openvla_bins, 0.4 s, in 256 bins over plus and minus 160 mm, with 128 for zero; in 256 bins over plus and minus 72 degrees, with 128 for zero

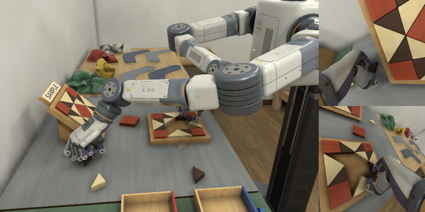R 110 48 961, 1 92 39, -76 -25 60, 14, tips 17 27 107, 18 66 108, 6 45 63, -10 42 56, -22 42 51. L -212 155 770, 0 90 43, 88 -20 42, 18, tips 17 -24 106, 17 -70 108, 6 -44 74, -10 -40 66, -21 -39 60. Camera 475, 0 -90 -43

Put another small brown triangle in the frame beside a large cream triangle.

128 128 128 128 128 128 57 128 122 129 128 135 129 128 128 128 128 128 128 128 128 128 128 128 127 128 128 128 33 127 131 127 128 128 127 128 128 128 128 128 128 128 128 128
